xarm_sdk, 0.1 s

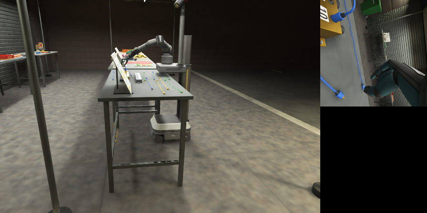R 563 -15 934, 26 -47 -84, 95 27 14, 13, tips 13 21 105, 12 58 105, 6 36 62. Base. Camera 526 2427 1203, -15 -94 -31, -99 15 2
arm.set_servo_cartesian([563.0, -15.3, 934.0, 170.8, 31.4, 101.1])
arm.set_gripper_position(138)
arm.move_thumb(12.8, 21.2, 104.5)
arm.move_index(12.5, 57.6, 105.2)
arm.move_middle(5.5, 36.2, 62.4)
base.move(0.0, 0.0, 0.0)

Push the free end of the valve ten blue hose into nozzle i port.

arm.set_servo_cartesian([552.9, -39.9, 887.8, 179.8, 39.7, 113.8])
arm.set_gripper_position(143)
arm.move_thumb(12.6, 21.0, 104.5)
arm.move_index(12.3, 57.6, 105.2)
base.move(0.1, -0.2, 0.0)
